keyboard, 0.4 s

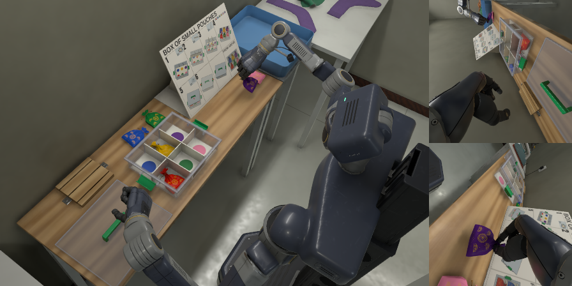R 211 998 1114, -27 94 22, -62 0 -78, 0, tips 15 35 125, 16 53 126, 6 43 69, -10 41 62, -21 40 56. L -178 893 451, -72 58 38, -47 0 -88, 24, tips 15 -20 124, 15 -74 126, 6 -43 74, -10 -40 66, -21 -39 60. Base. Camera 1086, 7 79 60, 100 -9 0

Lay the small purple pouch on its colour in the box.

R> a62 r31 s63 j2 L> x1
